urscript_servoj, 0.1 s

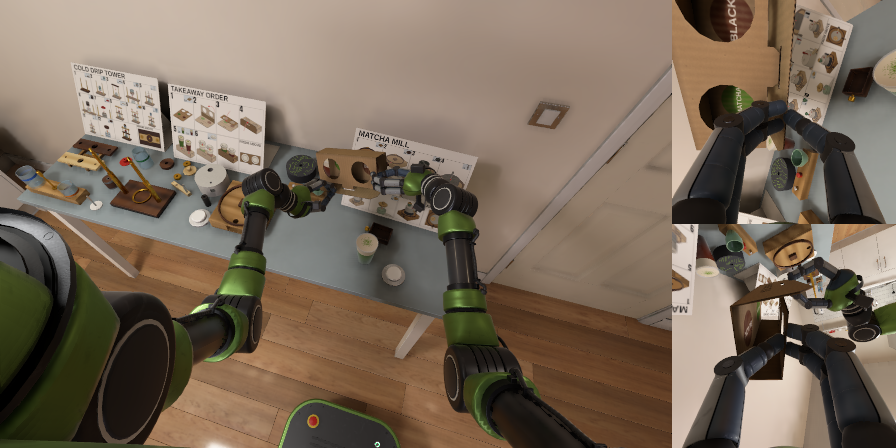R joints -14 23 77 32 -38 -131, 700 90 379, 19 91 -36, -95 27 16, 0, tips 0 -6 144, 12 8 146, -12 5 146. L joints 15 17 77 35 -85 -33, 694 222 280, 78 -51 -35, -50 -20 -84, 0, tips 0 8 145, 12 -6 145, -12 -6 145. Torso joints 822. Base. Camera 103 22 1036, 53 16 -83, 29 -96 0
servoj([-0.2427, 0.3933, 1.3487, 0.5611, -0.6675, -2.2936]) # right
rq_move(255) # right
set_thumb([0.000, -0.006, 0.144]) # right
set_index([0.012, 0.008, 0.146]) # right
set_middle([-0.012, 0.005, 0.146]) # right
servoj([0.2674, 0.2932, 1.3370, 0.6175, -1.4868, -0.5809]) # left
rq_move(255) # left
set_thumb([0.000, 0.008, 0.145]) # left
set_index([0.012, -0.006, 0.145]) # left
set_middle([-0.012, -0.006, 0.145]) # left
set_torso([0.822])
set_base([0.000, 0.000, 0.0000])

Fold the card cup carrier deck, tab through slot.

servoj([-0.2443, 0.3919, 1.3523, 0.5530, -0.6660, -2.2858]) # right
set_thumb([0.000, 0.019, 0.129]) # right
set_index([0.012, -0.019, 0.129]) # right
set_middle([-0.012, -0.013, 0.136]) # right
servoj([0.2619, 0.3507, 1.3210, 0.5646, -1.6111, -0.5382]) # left
set_thumb([0.000, -0.019, 0.128]) # left
set_index([0.012, 0.012, 0.136]) # left
set_middle([-0.012, 0.016, 0.132]) # left
set_base([0.000, 0.000, 0.0001])
